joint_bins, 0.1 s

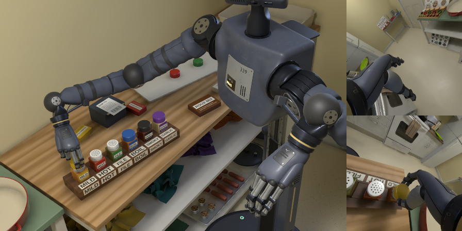R joints 50 32 -29 53 79 -89 -81, 608 -298 131, 0 0 -100, 13 99 0, 44, tips 15 18 124, 24 76 125, 6 77 125, -10 43 56, -22 42 51. L joints -21 80 65 121 89 -98 22, 373 440 463, 0 0 -100, -100 0 0, 96, tips 15 12 123, 21 -106 124, 4 -106 125, -13 -107 122, -28 -104 102. Torso joints 808. Base. Camera 884 950 1238, -38 -70 -61, -85 52 -6

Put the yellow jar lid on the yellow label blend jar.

123 130 130 134 127 135 138 77 128 128 128 128 128 128 128 128 128 128 128 128 128 128 128 128 128 128 128 128 128 128 255 128 128 128 128 128 128 128 128 128 128 128 128 128 128 128 128 128 128 128
